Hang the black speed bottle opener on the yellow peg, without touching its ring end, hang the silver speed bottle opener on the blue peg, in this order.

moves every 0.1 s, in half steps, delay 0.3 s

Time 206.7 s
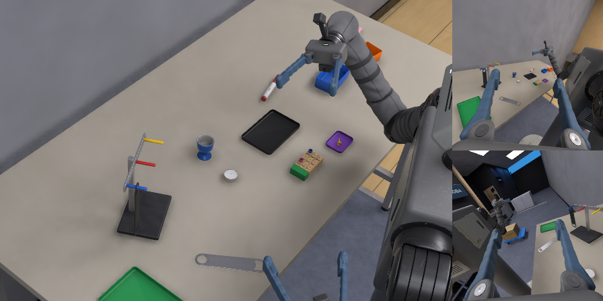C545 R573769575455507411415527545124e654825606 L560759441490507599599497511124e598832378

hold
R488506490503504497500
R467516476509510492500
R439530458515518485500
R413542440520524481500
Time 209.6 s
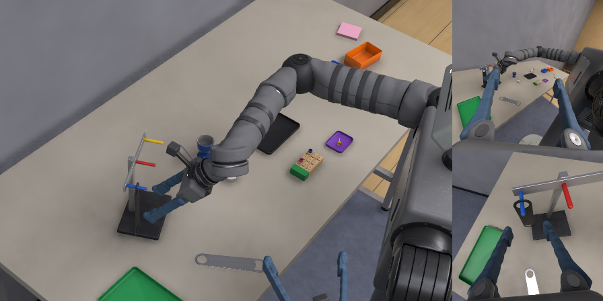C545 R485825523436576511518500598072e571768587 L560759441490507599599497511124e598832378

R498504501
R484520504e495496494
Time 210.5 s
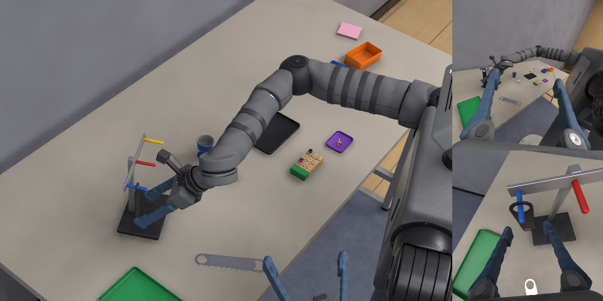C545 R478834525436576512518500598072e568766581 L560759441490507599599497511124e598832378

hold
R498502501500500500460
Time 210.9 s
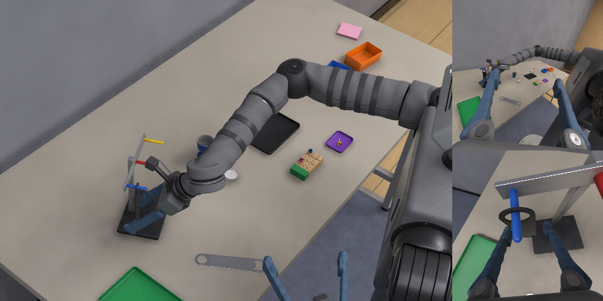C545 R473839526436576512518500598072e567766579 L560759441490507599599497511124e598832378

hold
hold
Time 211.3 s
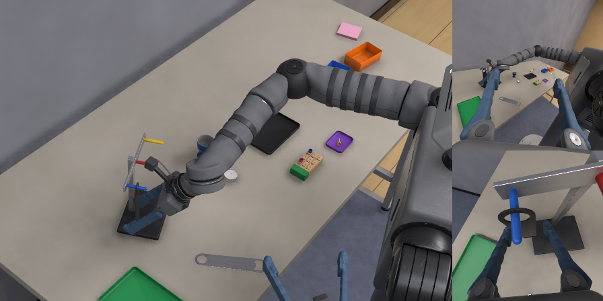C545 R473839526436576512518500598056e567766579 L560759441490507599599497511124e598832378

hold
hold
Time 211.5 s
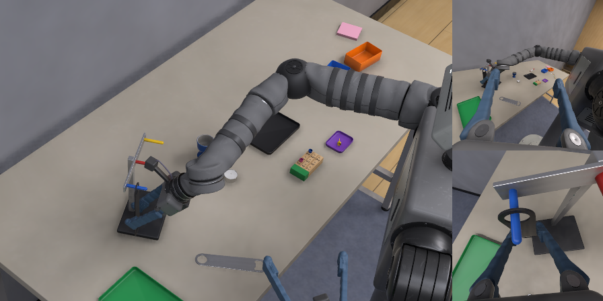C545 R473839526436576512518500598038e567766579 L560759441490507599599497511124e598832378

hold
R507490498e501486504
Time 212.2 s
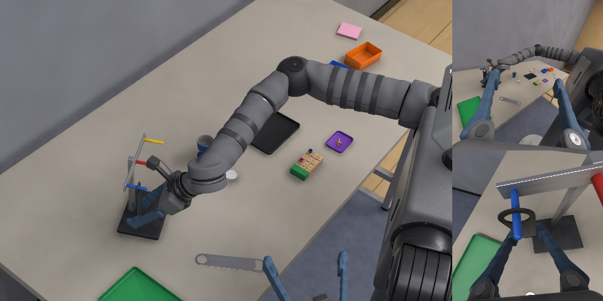C545 R476838525436576512518500598038e567763580 L560759441490507599599497511124e598832378

R564500554
R553500590
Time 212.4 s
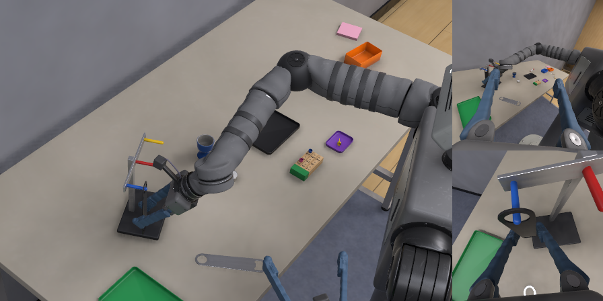C545 R481837525435575512518500598038e568760582 L560759441490507599599497511124e598832378

R540500620500502500500
R530500634e571492600
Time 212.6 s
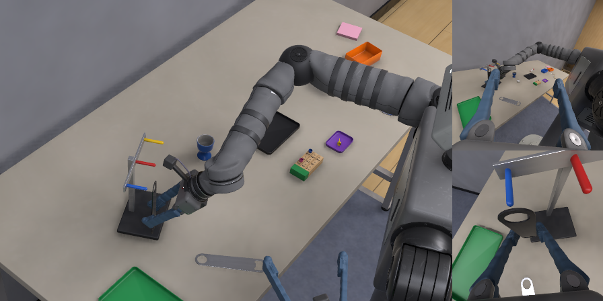C545 R486837527435575512518500598038e570758586 L560759441490507599599497511124e598832378

R521500635e571494591
R513500627498502499500e568496580
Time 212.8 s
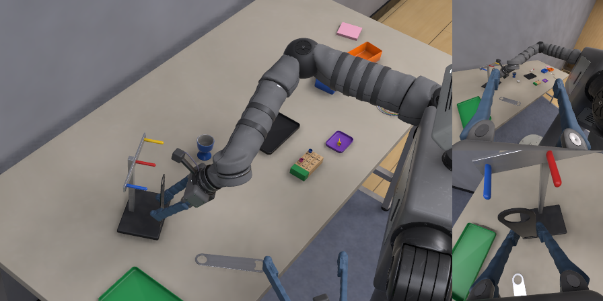C545 R490837536435575512518500598038e574758594 L560759441490507599599497511124e598832378

R507500606e557498562
R503500582
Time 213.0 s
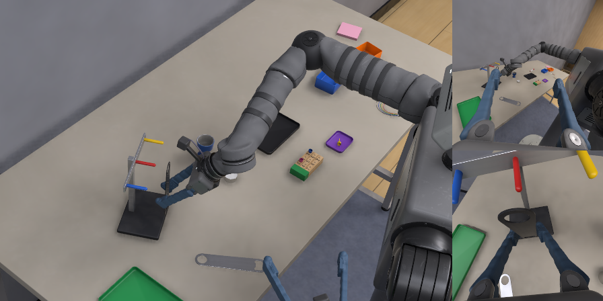C545 R491837547435575512518500598038e580757602 L560759441490507599599497511124e598832378

R502500551
R500500527
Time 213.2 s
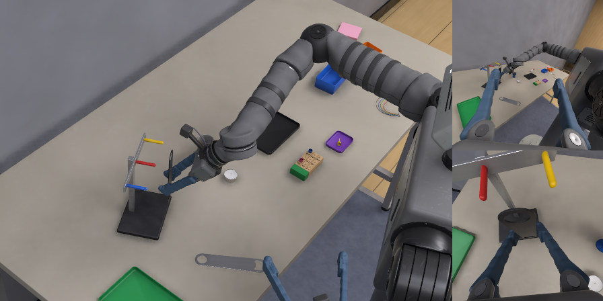C545 R492837556435575512519501598038e585757607 L560759441490507599599497511124e598832378

hold
hold
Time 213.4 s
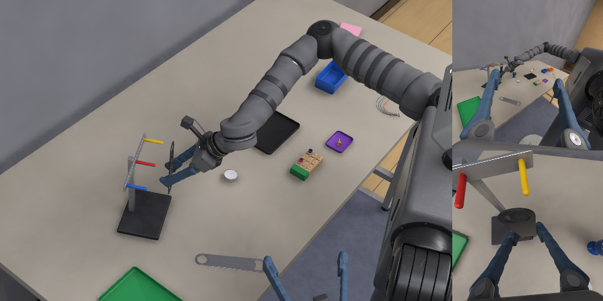C545 R492837561435575512519501598038e588757610 L560759441490507599599497511124e598832378

hold
hold
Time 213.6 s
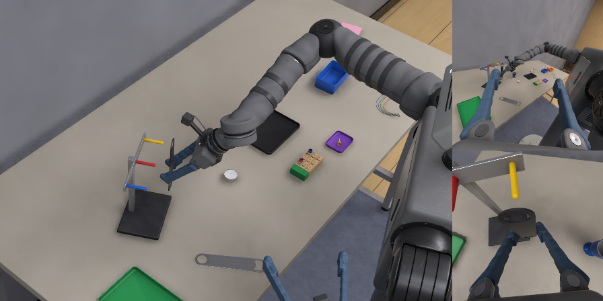C545 R492837563435575512519501598038e589757611 L560759441490507599599497511124e598832378

R485500502502500501500
R467502505
R455502506
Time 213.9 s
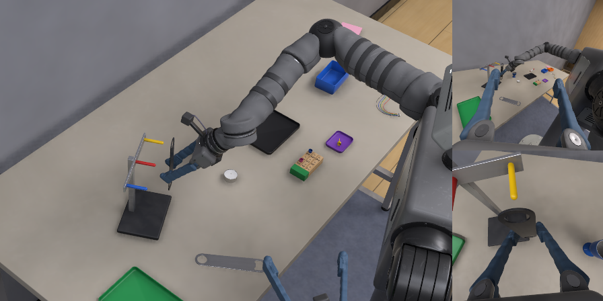C545 R492837563435575512519501598038e589757611 L560759441490507599599497511124e598832378

R450502508
R449502510
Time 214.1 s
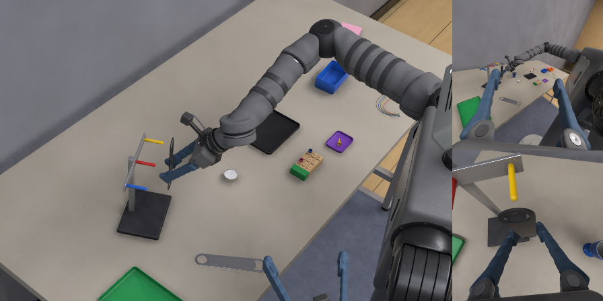C545 R490837563435575512519500598038e588758610 L560759441490507599599497511124e598832378

R452502509
R462506508
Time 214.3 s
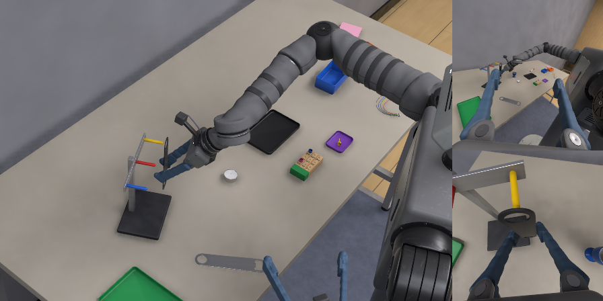C545 R486837564435575512519500598038e586758608 L560759441490507599599497511124e598832378

R474512503501500502524
hold
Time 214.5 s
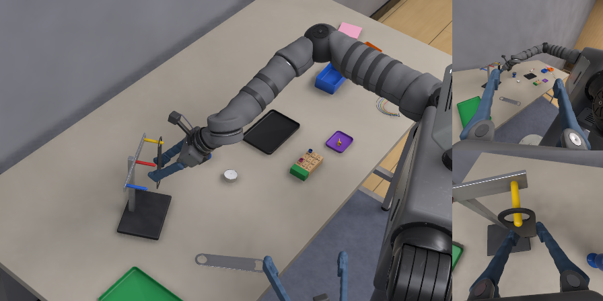C545 R482838565436575512519500598038e584759607 L560759441490507599599497511124e598832378

hold
R498502501500500500500
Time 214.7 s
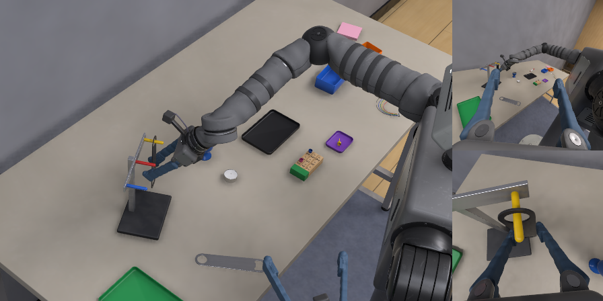C545 R480838565435575512519500598038e583760605 L560759441490507599599497511124e598832378

hold
hold
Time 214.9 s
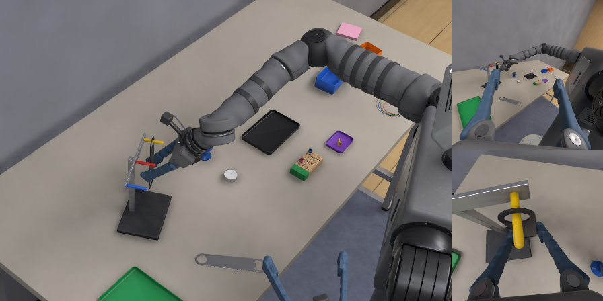C545 R479839565435575513519500598040e583761605 L560759441490507599599497511124e598832378

hold
hold
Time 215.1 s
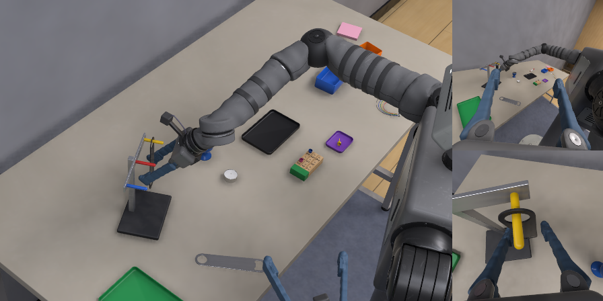C545 R479839565435575513519500598062e583761605 L560759441490507599599497511124e598832378

hold
hold
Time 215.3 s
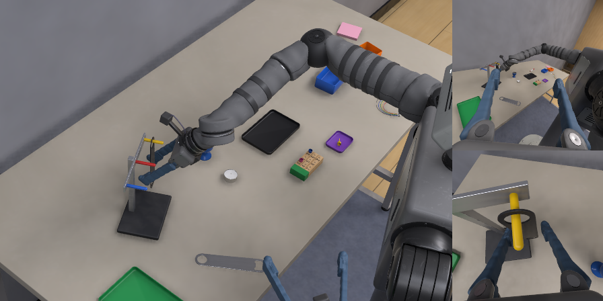C545 R479839565435575513519500598062e583761605 L560759441490507599599497511124e598832378

hold
hold
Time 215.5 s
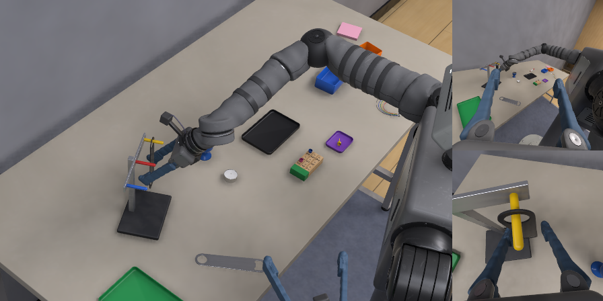C545 R479839565435575513519500598062e583761605 L560759441490507599599497511124e598832378

hold
R520488495
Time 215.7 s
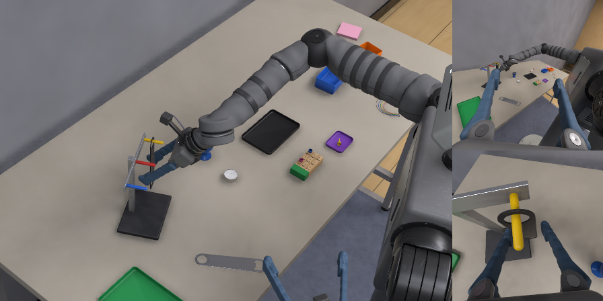C545 R479839565435575513519500598062e583761605 L560759441490507599599497511124e598832378

R540478491e517474520
R563470483499498498500e524464526
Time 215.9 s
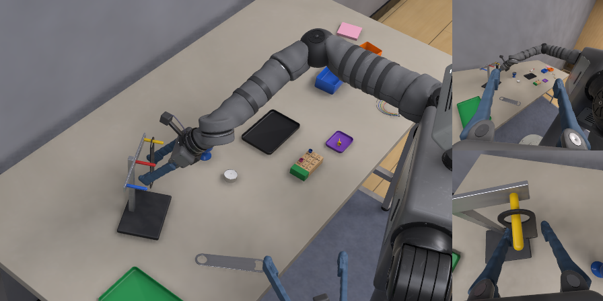C545 R479839565435575513519500598062e583761605 L560759441490507599599497511124e598832378

R577472470497498495500
R584484447497496489500
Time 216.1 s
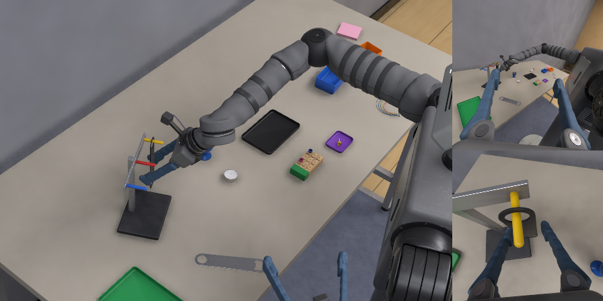C545 R481838565435575513519500598062e584760606 L560759441490507599599497511124e598832378

R591500424495494480500
R591514408493494475500
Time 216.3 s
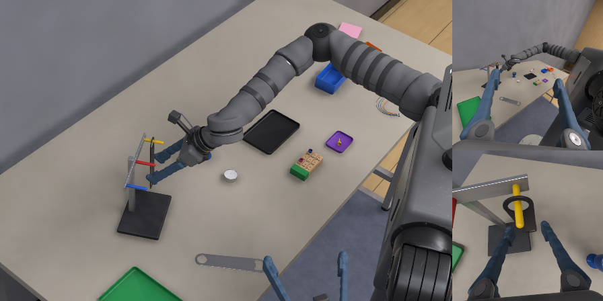C545 R487835563435575512518500598062e586757608 L560759441490507599599497511124e598832378

R592522398491494473497e476486474
R593526396491492473500e472490469
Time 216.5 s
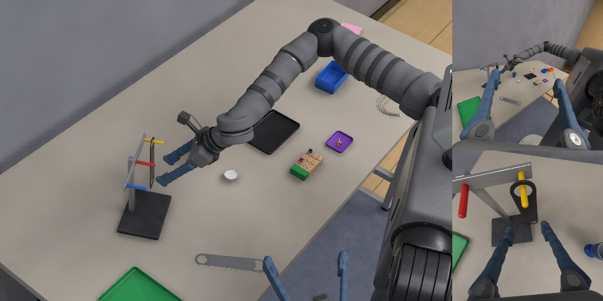C545 R494835558438578510517501599062e587755609 L560759441490507599599497511124e598832378

R593526394493492473500
R593526394493492473500
